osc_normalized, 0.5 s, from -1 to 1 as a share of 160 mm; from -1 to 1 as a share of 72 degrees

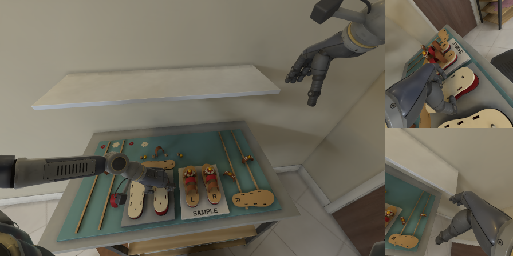R 484 -256 480, 0 0 -100, 100 0 0, 96, tips 15 -12 123, 21 106 124, 4 106 125, -13 107 122, -28 104 102. L 379 146 64, 0 0 -100, -18 98 0, 32, tips 16 -14 109, 16 -78 108, 6 -45 63, -11 -43 56, -22 -42 51. Base. Camera 117 4 670, 73 4 -68, 5 -100 0

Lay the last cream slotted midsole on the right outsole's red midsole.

[0.000, 0.000, 0.000, 0.000, 0.000, 0.000, -1.00, 0.000, 0.000, 0.000, 0.000, 0.000, 0.000, 0.000, 0.000, 0.000, 0.000, 0.000, 0.000, 0.000, 0.000, 0.000, -0.004, -0.002, -0.025, 0.032, -0.045, -0.030, 0.64, 0.000, 0.000, 0.000, 0.000, 0.000, 0.000, 0.000, 0.000, 0.000, 0.000, 0.000, 0.000, 0.000, 0.000, 0.000, 0.000, 0.000, 0.000]
